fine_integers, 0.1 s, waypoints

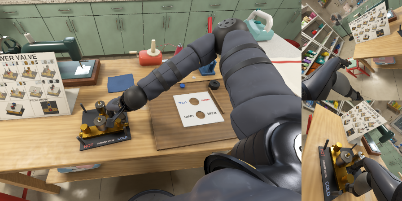R 469 -80 77, 0 0 -100, 89 45 0, 33, tips 15 23 124, 23 70 126, 6 71 126, -10 40 66, -21 39 59. L 291 466 314, 0 0 -100, -98 -18 0, 96, tips 15 12 123, 21 -106 124, 4 -106 125, -13 -107 122, -28 -104 102. Base. Head -30 50. Camera 117 -39 592, 56 -32 -77, -50 -87 0
46923,-8022,7668,16406,26761,25,3305,1491,2271,12433,2341,7037,12555,612,7114,12579,-988,4026,6574,-2136,3941,5917,29122,46578,31369,24147,-20059,-48,9600,1507,1205,12307,2109,-10567,12423,397,-10621,12530,-1254,-10688,12155,-2814,-10439,10221,0,0,0,-5247,8735

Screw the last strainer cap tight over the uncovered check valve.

46836,-7983,7768,16414,26760,21,3035,1500,2531,12432,2340,6742,12555,614,6818,12578,-994,3970,6500,-2110,3928,5916,29099,46636,31330,24096,-20181,32,9600,1504,1198,12309,2112,-10566,12424,395,-10619,12530,-1257,-10691,12154,-2816,-10437,10222,10,1,5,-5180,8735
